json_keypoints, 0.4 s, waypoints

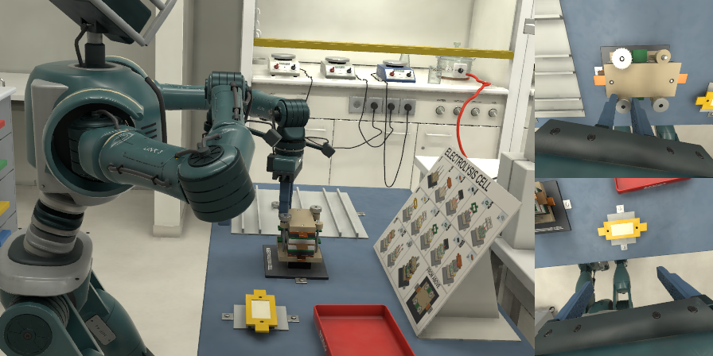R 256 -202 216, -1 0 -100, 0 -100 0, 110. L 429 63 125, 0 0 -100, -37 -93 0, 25. Base. Camera 128 -1344 619, 17 94 -29, 99 -16 5
{"right": {"points": [256.6, -201.3, 336.5, 255.7, -136.7, 216.3, 255.6, -266.7, 216.7]}, "left": {"points": [429.7, 63.5, 244.9, 420.9, 42.8, 124.9, 437.4, 84.2, 124.9]}, "base": [0.0, 0.0, 0.000]}

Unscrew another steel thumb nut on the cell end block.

{"right": {"points": [256.8, -201.5, 336.3, 255.9, -136.8, 216.2, 255.7, -266.8, 216.5]}, "left": {"points": [430.7, 62.9, 244.9, 435.5, 54.5, 124.9, 424.9, 71.5, 125.0]}, "base": [-0.2, -0.2, 0.000]}
